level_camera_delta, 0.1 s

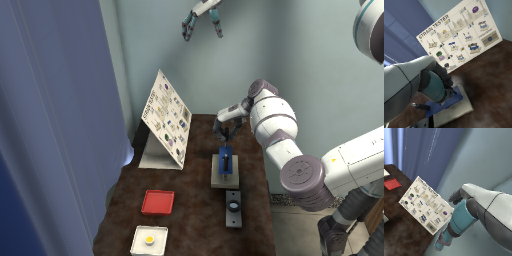R 38 506 1360, 0 100 0, -99 0 -16, 119, tips 21 -14 152, 30 130 154, 6 130 155. L 128 829 1082, -2 100 1, 100 2 -9, 8, tips 22 -44 153, 34 -72 155, 9 -71 154. Base. Camera 976, -1 59 81, 100 2 0

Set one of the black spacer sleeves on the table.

R500500500 L500470500500500499492t500493498i499506498m500504498 B500500500
